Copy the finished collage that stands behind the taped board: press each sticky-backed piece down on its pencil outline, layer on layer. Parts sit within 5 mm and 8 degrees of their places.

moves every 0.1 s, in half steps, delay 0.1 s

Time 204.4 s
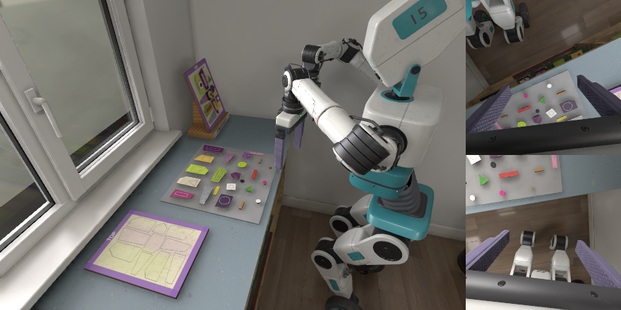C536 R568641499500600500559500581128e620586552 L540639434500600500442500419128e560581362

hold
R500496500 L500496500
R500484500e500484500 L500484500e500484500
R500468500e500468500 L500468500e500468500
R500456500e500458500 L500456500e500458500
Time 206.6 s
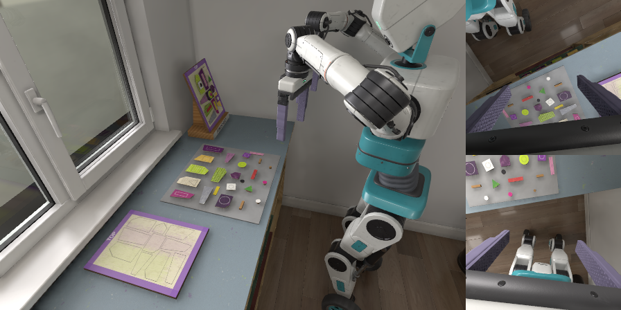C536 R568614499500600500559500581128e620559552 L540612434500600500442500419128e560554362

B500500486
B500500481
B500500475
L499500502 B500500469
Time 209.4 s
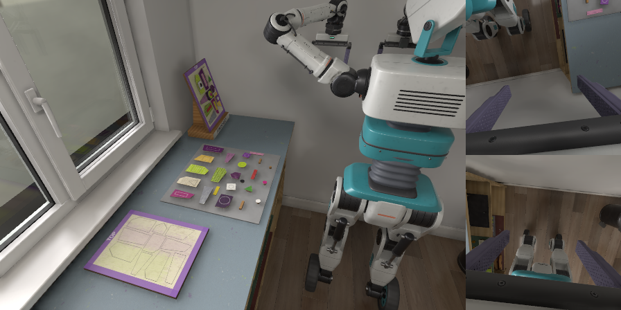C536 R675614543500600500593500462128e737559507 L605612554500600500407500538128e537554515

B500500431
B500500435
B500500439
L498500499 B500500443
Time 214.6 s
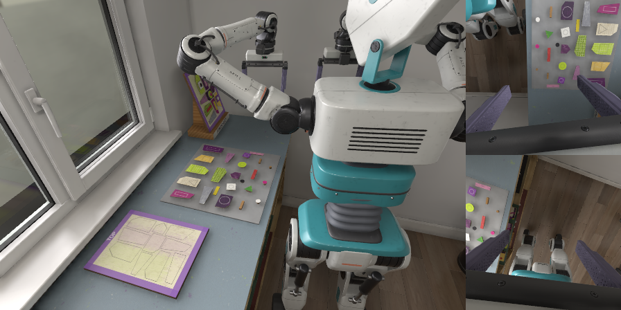C536 R595614499500600500599500485128e666559477 L524611493500600500401500515128e469554443

hold
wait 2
L498500501
L494500505500496500500
L490500507502492499500
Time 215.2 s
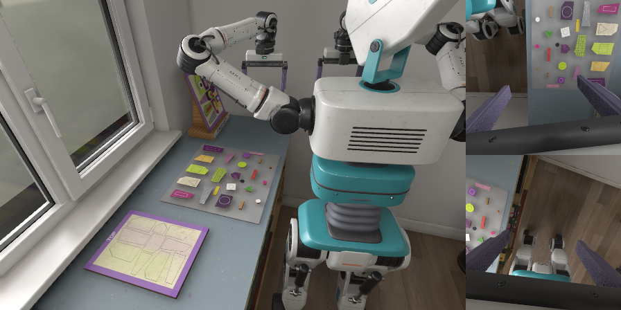C536 R595614499500600500599500485128e666559477 L524612494500600500401500515128e469554443

L485502510503490497500e495504488
L479502515503486497500e496502484
L474502519503484497500e494504486
L467504522503480497500e492508483
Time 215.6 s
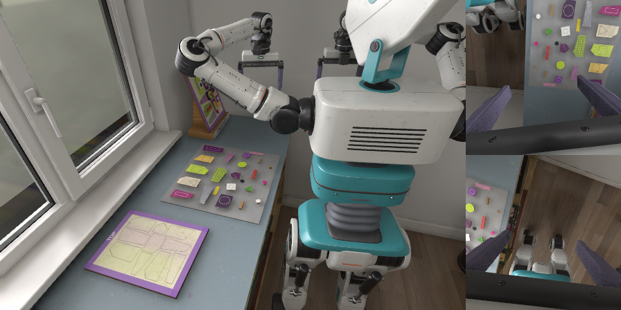C536 R595614499500600500599500485128e666559477 L521612496502600502400502507128e468555441

L460506522505478497500e491512481
L456508523506476495500e488514478
L452512523506472495500e488514478
L445516524506470495500e488518478
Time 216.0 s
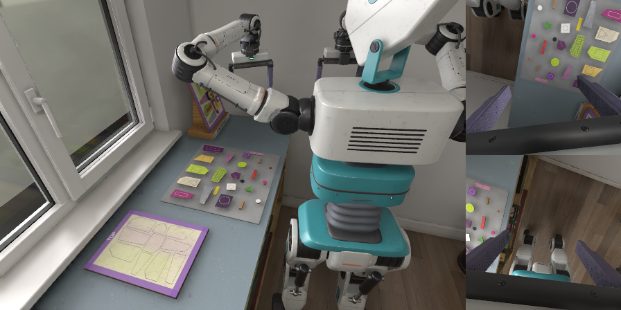C536 R595614499500600500599500485128e666559477 L514613500504600505400505493128e466558437

L439518524504470495500e488522478
L433522522504468495500e488522478
L432528518504466495500e488526478
L431534515504466495500
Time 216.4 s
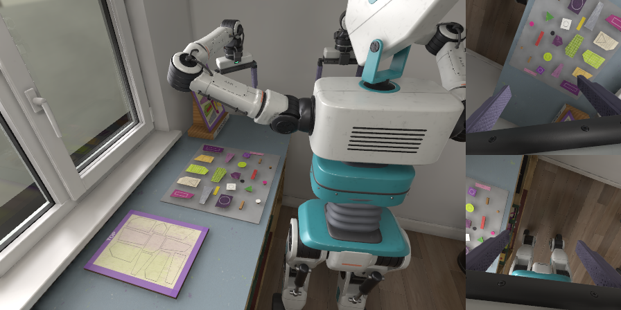C536 R595614499500600500599500485128e666559477 L499617506508599510406511467128e463563432

L430540513502466494500
L430546511499468496500e488530484
L431552507499468496500e487538488
L434556504499470498500e489536488
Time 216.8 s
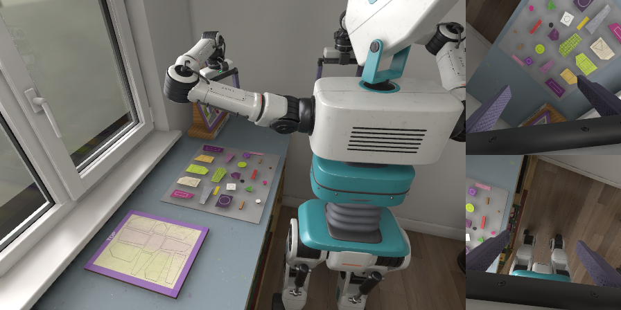C536 R595614499500600500599500485128e666559477 L483626509510599513419516444128e460570428

L435560500497470497500e492532493
L440564497495472496500e492534493
L447566497494474498500e492536498
L452568494494476500500e494534500
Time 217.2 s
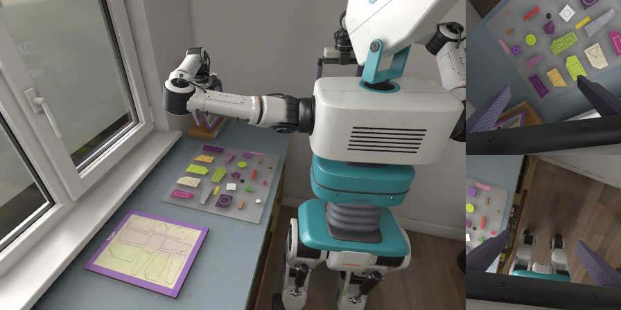C536 R595614499500600500599500485128e666559477 L469640510511598514434517427128e458578426

L454568493493478502500e494532505
L459566490493480502500e495530503
L464564489493482502500e496528507
L465560490493484504500e497524510
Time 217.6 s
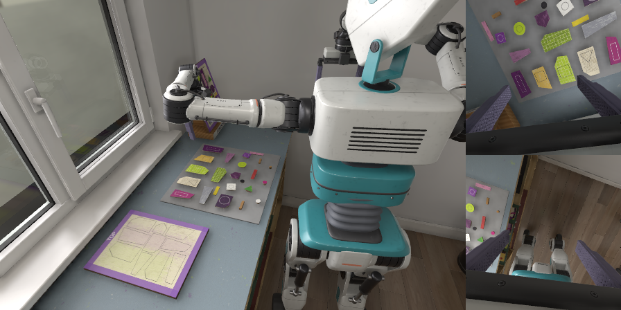C536 R595614499500600500599500485128e666559477 L460653508509599511447514417128e457585426

L472556490493488504500e498522508
L474552490494488505500e498520508
L476546491494490505500e498520508
L480542490494492505500e499514510
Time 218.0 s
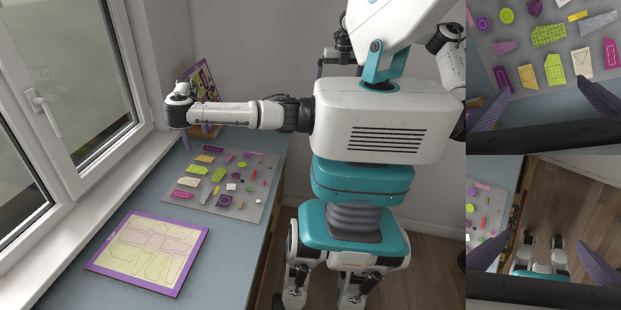C536 R595614499500600500599500485128e666559477 L452668506505600506458508410128e456590428

L481536492494492505500e498512508
L484530491494494505500e498512506
L485524494497496503500e499508504
L489520495497496503500e498506506
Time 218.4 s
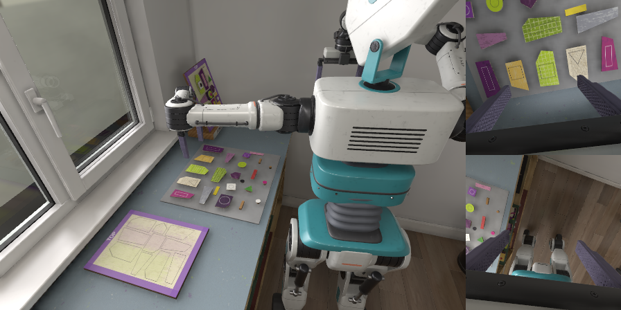C536 R595614499500600500599500485128e666559477 L448676504502600502463502407128e456594430

L493514496e499504504
L494508498499498502500e498502499
hold
L500500500
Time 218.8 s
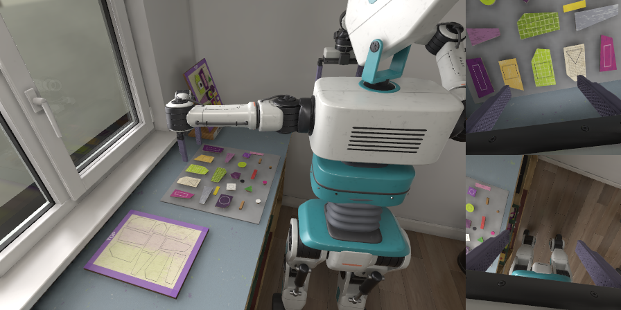C536 R595614499500600500599500485128e666559477 L446679503500600500465500406128e456595431

hold
hold
L500536500500500500460
L501572498500500500460
L500582500500502500460
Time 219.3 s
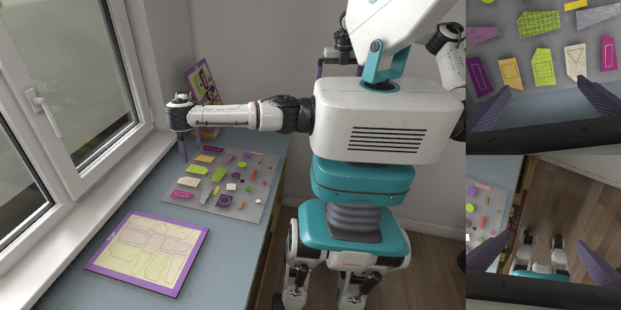C536 R595614499500600500599500485128e666559477 L446682503500600500465500406128e456595432

L498570499
L500540500499500502460
L501510498499500502477
L500498500
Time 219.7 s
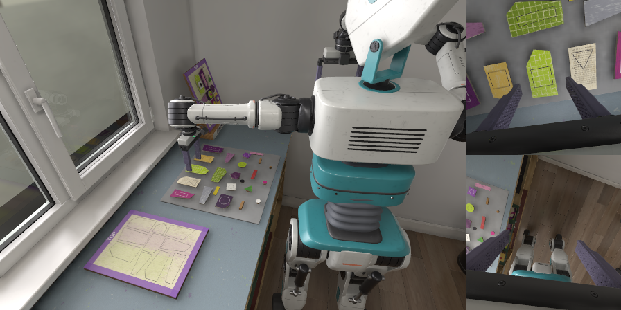C536 R595614499500600500599500485128e666559477 L446697503500600500464500407078e456596437

hold
hold
L500500500
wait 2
L504514501
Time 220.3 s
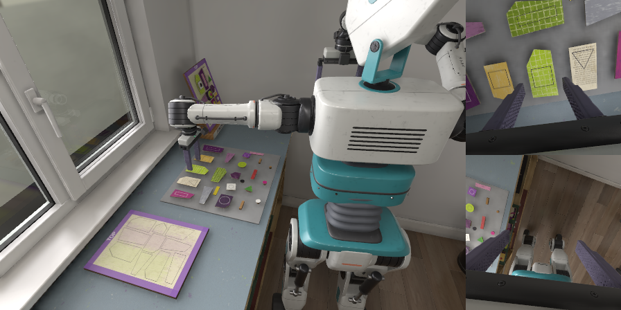C536 R595614499500600500599500485128e666559477 L446697503500600500464500407073e456596437

L508524500
L506522500
L502518501
L499516502
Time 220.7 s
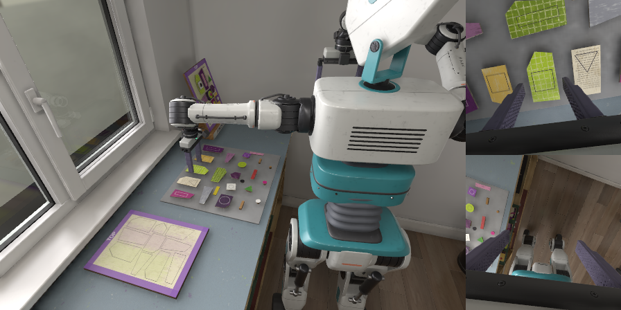C536 R595614499500600500599500485128e666559477 L447701503500600500464499407073e457596438

L500518500
L501514498
L500506500
L500502500
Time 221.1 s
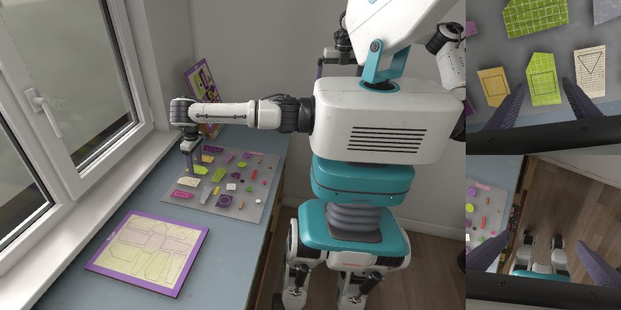C536 R595614499500600500599500485128e666559477 L447704503500600500464500407073e457597440

hold
hold
L500500500501500498479
hold
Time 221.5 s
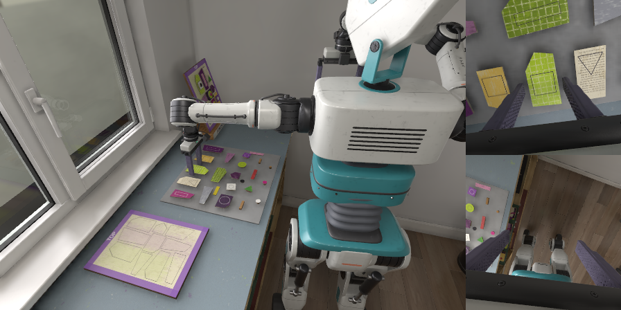C536 R595614499500600500599500485128e666559477 L447705503500600500464500407073e457597440

hold
hold
hold
hold
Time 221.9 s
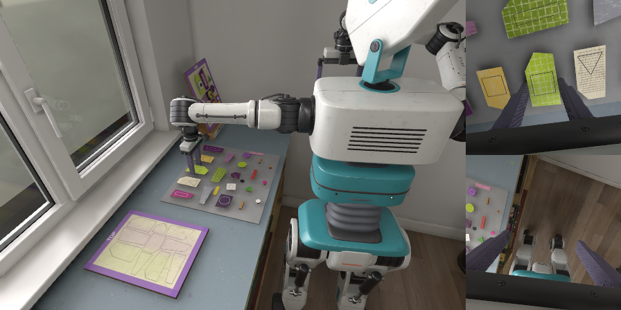C536 R595614499500600500599500485128e666559477 L447705503500600500464500407056e457597440

hold
L500500500500500500495
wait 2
L500482500500500500506
L498466499500498500500
L495466488500488500500
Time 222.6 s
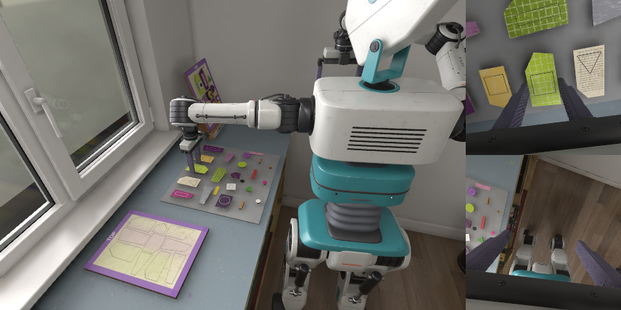C536 R595614499500600500599500485128e666559477 L447702503500600500464500407056e457597440

L490476476500476500500
L481484457500462500500
L475490443500452500500e497492447
L471494435500448500500e498494443
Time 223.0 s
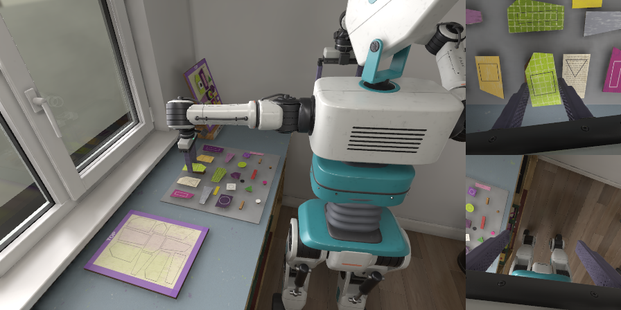C536 R595614499500600500599500485128e666559477 L444697496500600500486500401056e456594432

L470496433500446500500e502492444
L470498431498446499500
L470500431498446499500
L470498433500446500500
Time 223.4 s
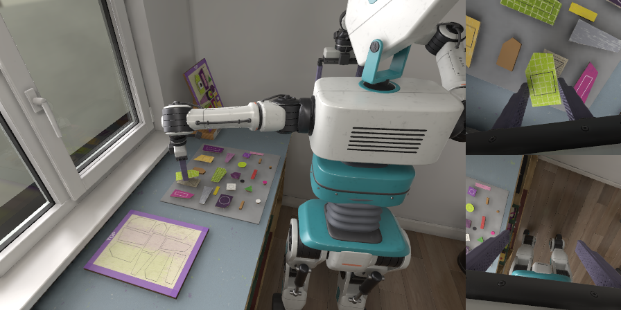C536 R595614499500600500599500485128e666559477 L437696481500600500528500404056e456592420

L470498431500444500500
L470500431500444500500e509496455
L470500433500446500500
L470500433500446500500
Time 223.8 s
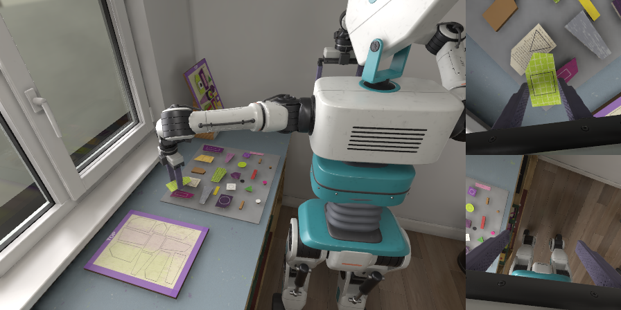C536 R595614499500600500599500485128e666559477 L430696466500600500566500425056e458590409

L470500433500446500500
L470502433500446500500
L470502431498446501500e514496467
L470502431498446501500
